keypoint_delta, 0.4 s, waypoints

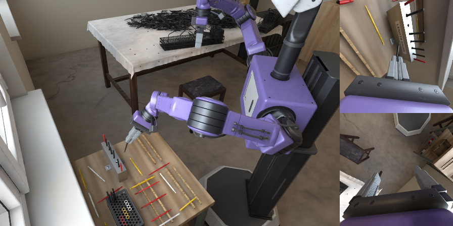R 161 454 1065, 0 100 0, -16 0 -99, 94. L -135 712 646, -58 77 -28, -80 -60 2, 4. Camera 789, 3 65 76, 100 -4 0

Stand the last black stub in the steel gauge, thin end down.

R500500500 L508491470481473483458471508
